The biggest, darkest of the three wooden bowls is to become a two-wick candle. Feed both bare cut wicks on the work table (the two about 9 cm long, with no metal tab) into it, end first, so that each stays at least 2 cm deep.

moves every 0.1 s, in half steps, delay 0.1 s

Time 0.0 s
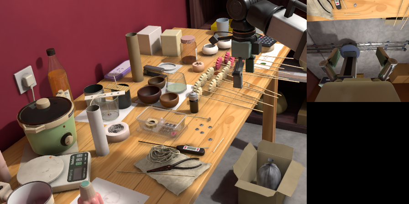C530 R552635503500600500551500586096e568586485

hold
B500497503
B500488512
B500476525
B500464538
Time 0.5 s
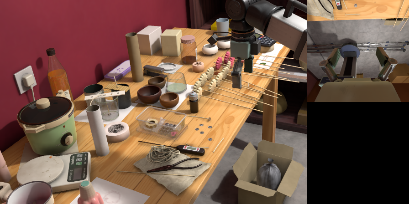C530 R551635503500600500549500587096e567586485

B499453548
B496445557
B493439564
B491436568
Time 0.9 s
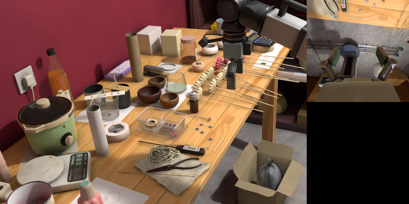C530 R545635502500600500535500594096e563586487

B488436570
B485438570
B483442567
B481449562
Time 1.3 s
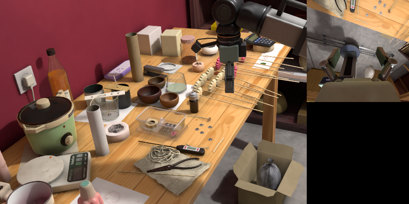C530 R540635497500600500516500599096e561586487

B481457554
B484466545
B488475534
B492485521
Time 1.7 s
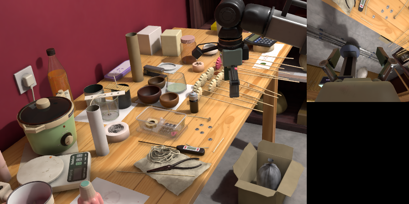C530 R540635491500600500501500600096e563586483

B496494509
hold
hold
hold
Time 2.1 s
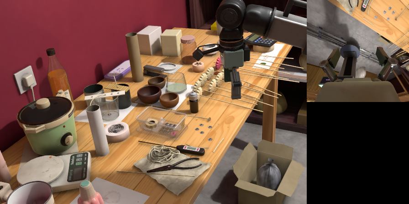C530 R541635489500600500498500600096e563586482

hold
hold
R488516508500504500460
R472532518500510500460
R453556530500522500460
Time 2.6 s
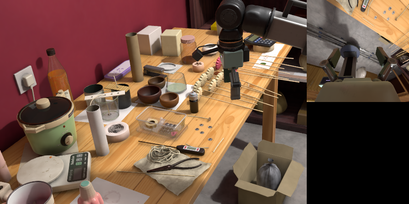C530 R540636490500600500499500600090e563586482

R439570539500532500460
R434582543500540500460
R431586545500542500471
R433588544500544500500
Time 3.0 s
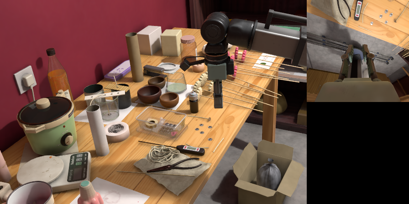C530 R530648496500600500518500598015e554595487

R433590544501544501500
R434592543501544501500
R437594542501544501500
R438596541500544500500
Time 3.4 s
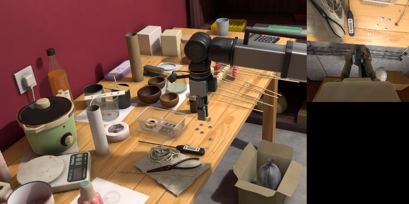C530 R518664504500600500542500591012e543608494

R442596539500544500500
R449590532500538500500
R459582527501532501500
R470564518501520501500
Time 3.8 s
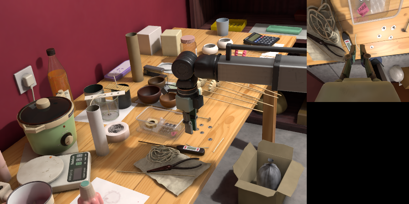C530 R509680510501600500563500578012e533622501

R481544512
R489526506
hold
R499504501
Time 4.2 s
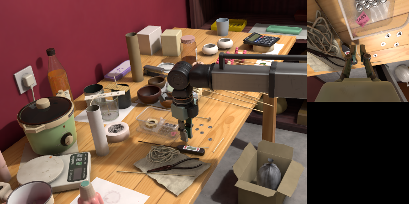C530 R505688512500600500568500573012e529630503

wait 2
R500502500
R501506496499502501500
R503510494
R503512494
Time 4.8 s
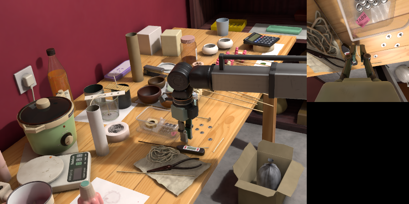C530 R505688512500600500568500573012e529631503

R501512496499502499500
R500514497
R500514500
R500514500500500500500
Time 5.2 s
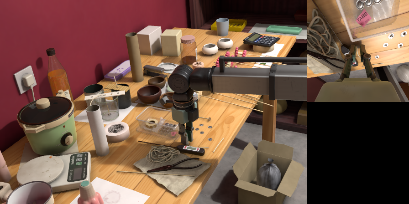C530 R506691511500600499569500572012e529633503

R500514500
R500514500
R500512500
R500500500
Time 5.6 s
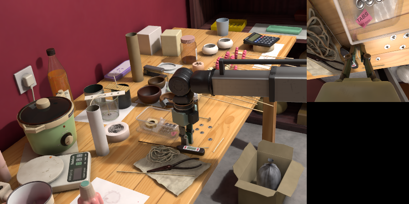C530 R506693511500600500569500572012e529635503

hold
hold
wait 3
R500500500500500500488
hold
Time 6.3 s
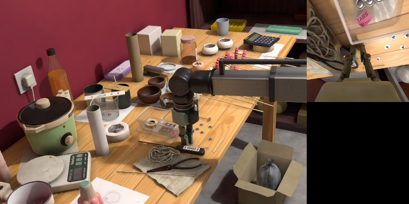C530 R506693511500600500569500572012e529635503

hold
hold
hold
R500490500
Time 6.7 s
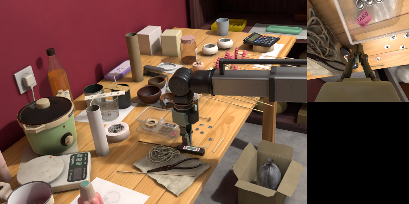C530 R506693511500600500569500572001e529635503

R500476500
R497454506
R494436516
R492440520
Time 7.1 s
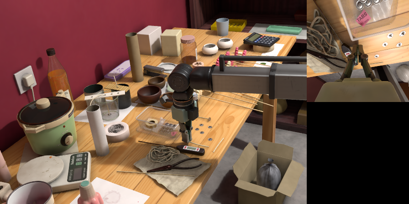C530 R506688512500600500569500572001e529632503

R494460516
hold
hold
hold
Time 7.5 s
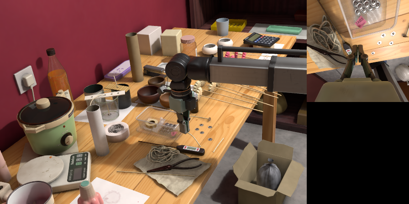C530 R505681514500600500569500572001e528625505

hold
hold
hold
hold
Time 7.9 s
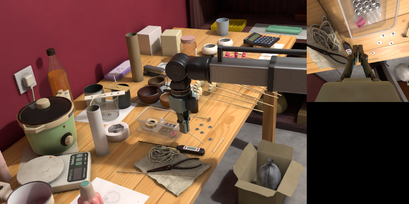C530 R505681514500600500569500572001e528625505

hold
R496478507
R492454517
R482424538503500503500
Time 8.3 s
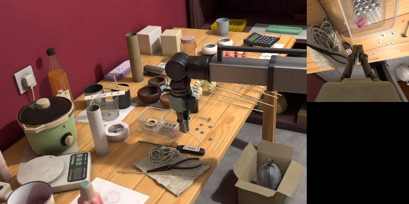C530 R504680515500600500569500572001e528624505

R473412556503498506500
R461414578505498507500
R455428594506498505500
R448448607507498507500
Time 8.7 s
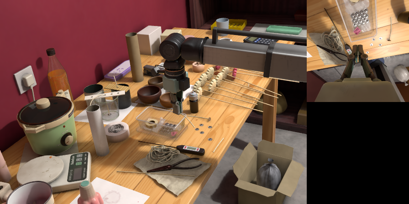C530 R499666524497600501568501573000e525613512

R446466616507498507500
R443480619507498507500
R443488621507498507500
R440494622507498507500
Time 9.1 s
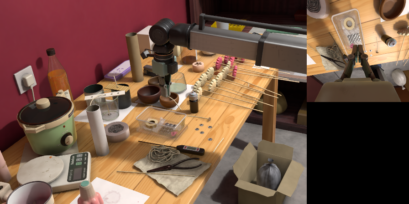C530 R490660544494600505568500574000e517606527

R442494623507498510500
R440494622507498510500
R443494621507498510500
R442496620507498507500
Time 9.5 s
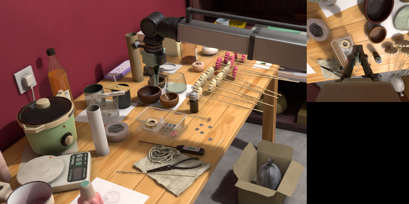C530 R480659565489599509567501575000e509605545

R442496620507498507500
R442502620507498507500
R443510619507498507500
R448528610507498507500
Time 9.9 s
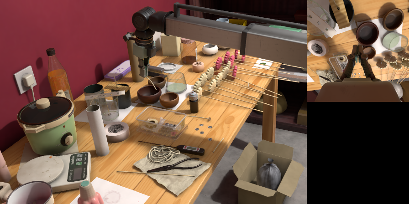C530 R470658585485598513566500575000e501605562

R455546594507498507500
R466564569
R479572546
R488570525
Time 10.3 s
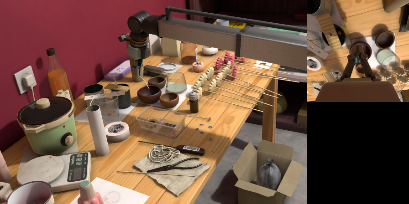C530 R463666601481597516565500576000e494611576

R493564510501500501500
R497548503
R500536500
R500522500
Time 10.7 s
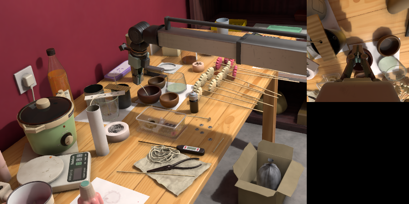C530 R462676603481597517565500576000e493621579

hold
hold
hold
hold
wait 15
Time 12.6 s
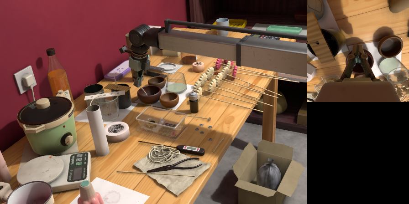C530 R462678603481597517565500576000e493624579

hold
R500500500500500500512
hold
hold
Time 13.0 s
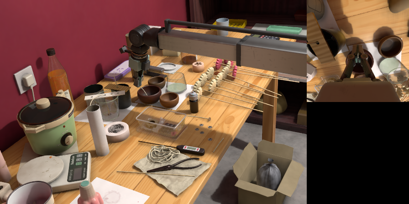C530 R462678603481597517565500576000e493624579

hold
hold
hold
R500490500
R499466501
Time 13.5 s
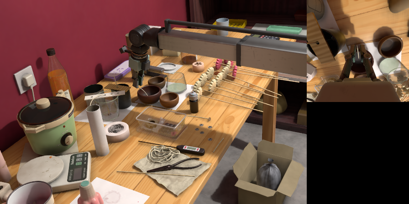C530 R462678603481597517565500576013e493624579

R507442493499504501500
R528426469497516500500
R554430441494528500500
R573446418493538499500
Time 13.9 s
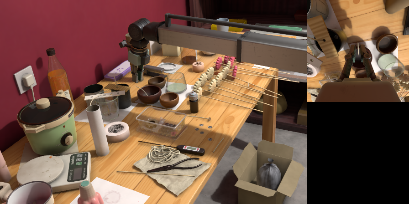C530 R463671602481597517567501574013e494617578

R585470404490544499500
R588490399490546499500
R589500397491548498500
R590502396491548498500
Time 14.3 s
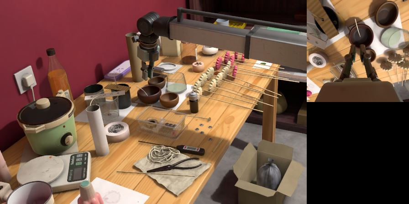C530 R476664586485598516583504556013e505610564

R589506394491548498500
R590506396490546499500
R589506397490546499500
R589504397489546498500
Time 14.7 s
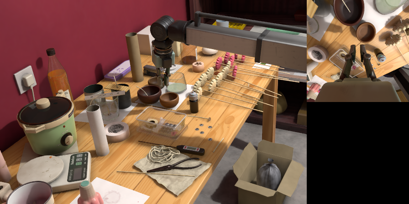C530 R491664569490598515595505531013e518611547

R589504394489548498500
R589506394489548498500
R589506397490548499500
R589508397491546498500
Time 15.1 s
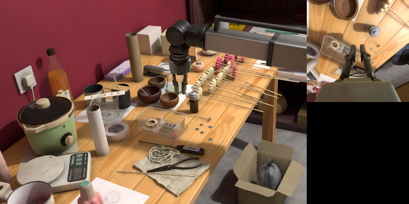C530 R507665551494599511600505503013e531611532

R587512396491546498500
R586522397490546499500
R584538403490548499500
R578560409490548499500
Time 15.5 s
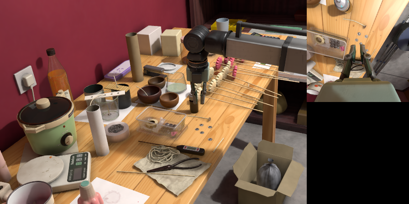C530 R522667533498600507597504475013e545613518

R567578421491544498500
R552588437491536498500
R539586454493528499500
R524568471
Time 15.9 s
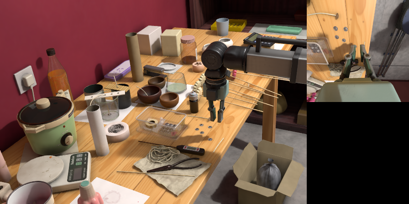C530 R534679519499600502587502451013e556623507

R513548482
R505526491
R501512496
R501504499
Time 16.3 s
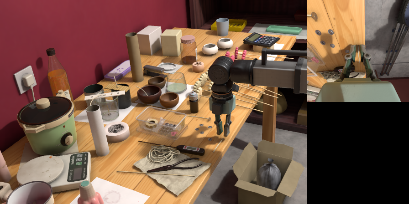C530 R537689515500600500583500445013e560631504

hold
hold
hold
R496510496
R494518492
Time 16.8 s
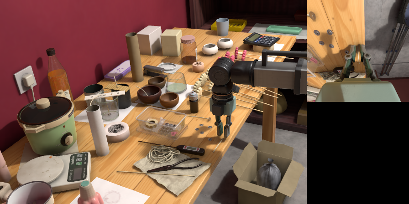C530 R537689515499600500583500445013e560632504

R494522492500500497500
R496518496
hold
R500506500
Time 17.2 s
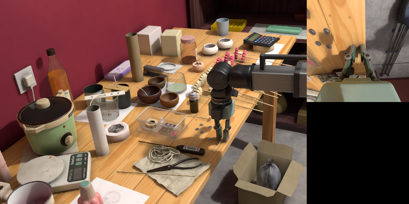C530 R536692514501600500583499445013e559634503

hold
R500502500500500500488
hold
hold
R500502500500500500500
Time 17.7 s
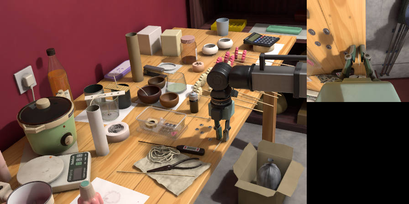C530 R536693514500600500583500445012e558635503

hold
hold
R500492500
R500478500
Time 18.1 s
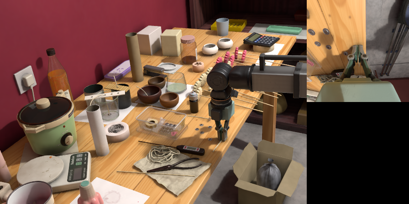C530 R536693514500600500583500445001e558635503

R496456504
R489436515
R487440518
R491460513
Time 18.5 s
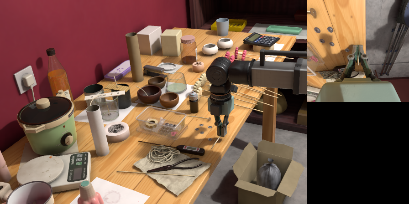C530 R535687514500600500583500445001e558630504

hold
hold
hold
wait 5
R492480514
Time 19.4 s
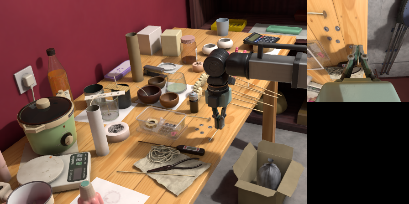C530 R534682516500600500583500445001e557625505

R482460532503498500500
R466438558508490500500
R450432579515482498500
R438436598520476496500
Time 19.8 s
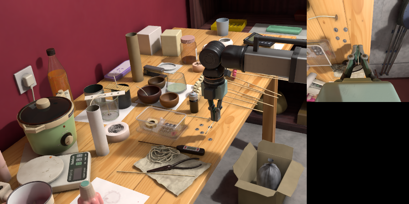C530 R531675522500600503585501447001e554621508

R431448608522474496500
R427462612524474495500
R424472615525472496500
R422478615525472496500
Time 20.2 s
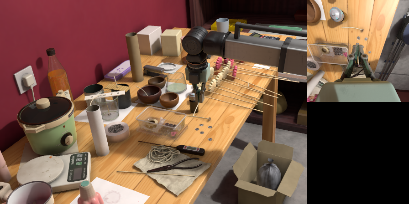C530 R519666540502599515592505461001e542613518

R422482615525470496500
R420484614527470497500
R420486614527470497500
R420486614527470497500
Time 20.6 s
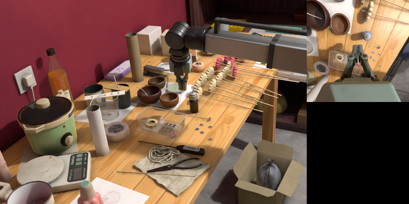C530 R505663560500595530597507479001e529611529

R420484614528470496500
R419484613528470496500
R417484614528468496500
R417488614528468496500
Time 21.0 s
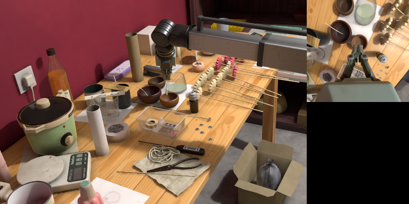C530 R492660579495590544600506497001e517611540

R417496611528468496500
R421514604528470496500
R429536592525472496500
R446558570518478498500
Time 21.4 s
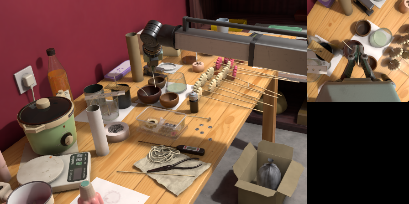C530 R478660598488582557599502517001e507614551

R465572547513484498500
R483572525507492501500
R492566512
R496552504
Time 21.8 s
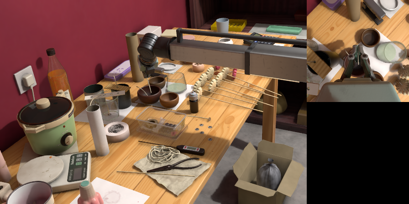C530 R472672606484577561597500525001e502626558

R499538501
R499522501
hold
hold
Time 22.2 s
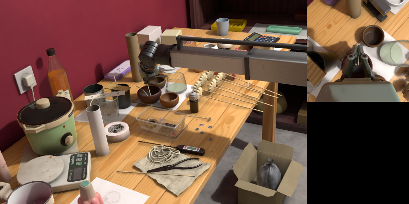C530 R471678606484577561597500525001e502633558

hold
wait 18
R500500500500500500511
hold
hold
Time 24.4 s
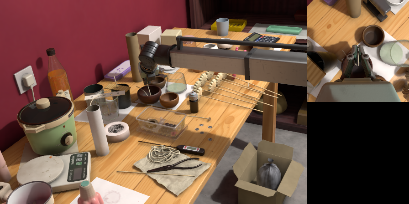C530 R471678606484577561597500525010e502634558

hold
hold
R503486494
R504466487500500500540
R506436476500500500540
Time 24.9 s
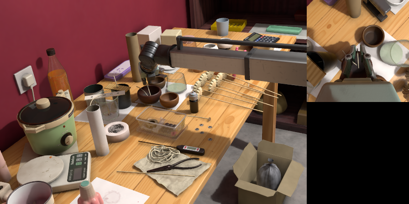C530 R471678606484577561597500525012e502633558

R508410467500500500540
R510394460500500500540
R512390457500500500540
R510404463500500500535
